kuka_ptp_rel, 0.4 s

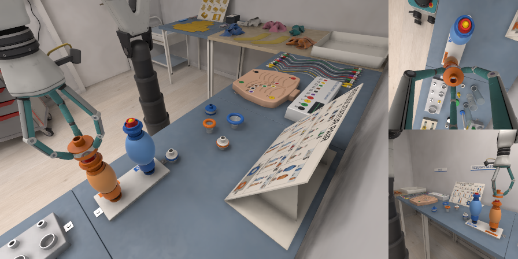R joints 68 80 -67 96 -94 92 -152, 451 -462 253, 1 0 -100, 97 -23 1, 47, tips 0 -29 199, 25 15 199, -27 16 199. Torso joints 471. Base. Camera 844 -485 540, -54 52 -67, 73 68 -6

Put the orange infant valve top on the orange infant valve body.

PTP_REL {A1 -0.49, A2 0.47, A3 -0.15, A4 0.42, A5 0.01, A6 -0.58, A7 -0.47}
GRIP(31.8)
SET_index({index_x 0.4, index_y -1.3, index_z -0.5})
SET_middle({middle_x 1.2, middle_y 0.2, middle_z -0.3})
